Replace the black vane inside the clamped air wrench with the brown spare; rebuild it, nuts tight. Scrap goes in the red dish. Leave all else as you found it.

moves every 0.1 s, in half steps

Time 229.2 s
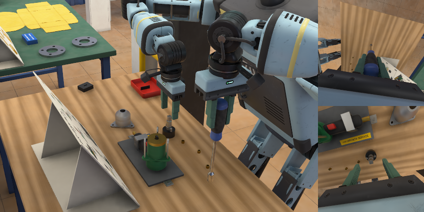C531 R515690556501600500455500589066e482619624 L537632451500600500410500457029e609585424

R500514500
R500532500498500501500
R500550500
R501560502
R500564500
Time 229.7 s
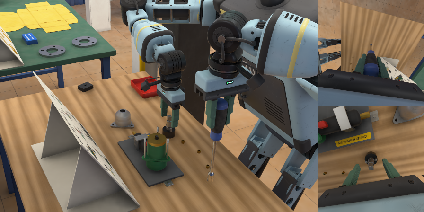C531 R515700556500600500455500589066e482625623 L537632451500600500410500457029e609585424

R500562500
R500550500e502522492
R501534502
R500516500
hold
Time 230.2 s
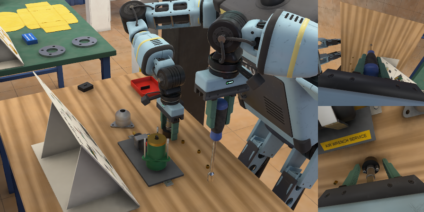C531 R515711556500600500455500589066e483631622 L537632451500600500410500457029e609585424

hold
R500500500501500502460
R500500500501500502460
R500500500500500500460
R500500500500500500460
